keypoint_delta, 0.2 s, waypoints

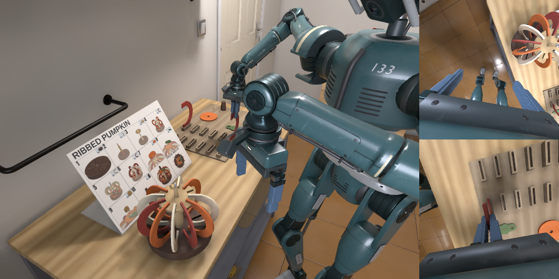R 108 577 1095, -7 99 -13, -88 0 47, 6. L 93 393 424, 0 100 0, -41 0 91, 110. Base. Camera 719, 0 54 84, 100 1 0

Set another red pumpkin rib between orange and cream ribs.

R500486500495501503505501497 L500500500 B500500500
